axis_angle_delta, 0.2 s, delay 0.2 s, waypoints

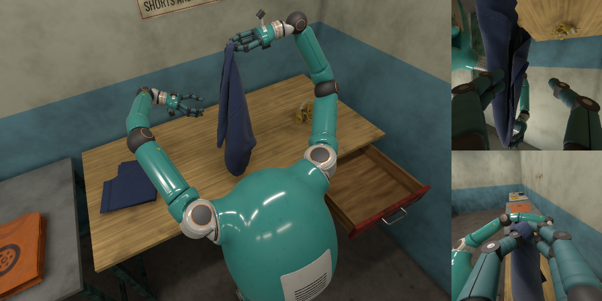R 435 -95 1463, 19 97 -18, 98 -19 -1, 0, tips 0 -3 143, 12 7 147, -12 2 146. L 548 26 1190, -40 -86 -31, 91 -42 1, 73, tips 0 46 146, 12 -44 146, -12 -44 147. Base. Camera -338 269 1871, 63 -24 -73, -43 -90 -8

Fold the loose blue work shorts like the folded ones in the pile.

right position: -0.3 0.1 0.0; rotation: 0.00 -0.01 1.00 1.8; thumb: 0.0 1.9 -1.1; index: 0.0 -2.0 -1.0; middle: 0.0 -1.7 -1.0
left position: -0.3 0.2 -0.1; rotation: 0.32 -0.90 -0.29 0.1; gripper: 6.9; thumb: 0.0 -0.3 0.0; index: 0.0 0.4 0.0; middle: 0.0 0.3 0.0
base: 0.0 0.0 0.0
